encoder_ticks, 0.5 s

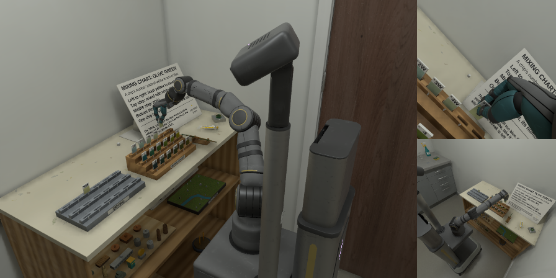R joints 65 41 66 63 -28 53 -13, 588 -218 943, 12 0 -99, 99 0 12, 0, tips 13 35 104, 18 43 106, 3 44 105. Torso joints 348. Base. Camera -280 794 1535, 47 -75 -46, -86 -51 -3
2793,2519,2800,2760,1729,2653,1895,0,13,35,104,18,43,106,3,44,105,348,0,0,2048

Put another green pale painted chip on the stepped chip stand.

2807,2518,2797,2795,1730,2623,1896,0,18,67,85,15,19,92,4,33,98,348,0,0,2048
